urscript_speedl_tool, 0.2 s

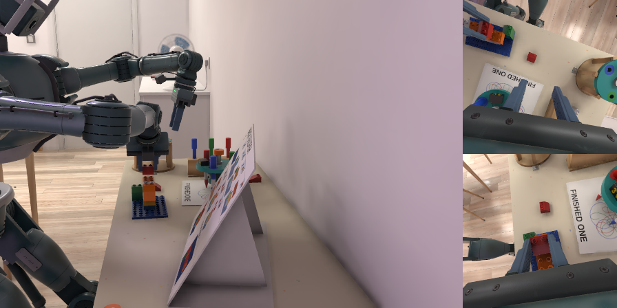R -233 357 1283, -12 80 59, 98 0 19, 30. L -177 272 1465, -25 97 -7, -26 0 97, 48. Base. Camera 473, 0 24 97, 100 -2 0

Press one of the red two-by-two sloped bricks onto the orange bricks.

speedl(in_tool([0.029, 0.003, 0.040, -0.05, -0.01, -0.09]), a=5) # right
rq_move(255) # right
speedl(in_tool([0.000, 0.000, 0.000, 0.00, 0.00, 0.00]), a=5) # left
rq_move(144) # left
set_base([0.000, 0.000, 0.00])
